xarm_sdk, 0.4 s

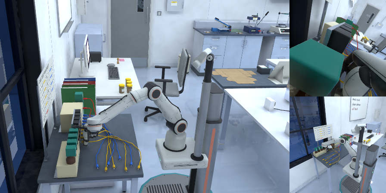R 697 49 36, 21 -10 -97, -1 -99 10, 0, tips 26 53 154, 26 80 157, 9 64 89, -14 61 79, -31 59 72. Base. Camera 560 1735 1109, -14 -91 -40, -99 13 4
arm.set_servo_cartesian([696.6, 49.2, 36.3, 174.1, -12.1, 0.6])
arm.set_gripper_position(0)
arm.move_thumb(25.6, 53.1, 154.1)
arm.move_index(26.4, 80.0, 156.9)
arm.move_middle(8.9, 63.8, 89.0)
arm.move_ring(-14.3, 61.3, 79.3)
arm.move_little(-31.2, 59.0, 72.1)
base.move(0.0, 0.0, 0.0)

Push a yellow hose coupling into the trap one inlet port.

arm.set_servo_cartesian([701.7, 49.3, 37.2, 174.1, -12.3, 0.7])
arm.move_thumb(28.1, 69.1, 146.1)
arm.move_index(28.8, 65.0, 147.9)
arm.move_middle(8.8, 63.8, 89.1)
arm.move_ring(-14.5, 61.5, 79.1)
arm.move_little(-30.7, 59.7, 71.9)
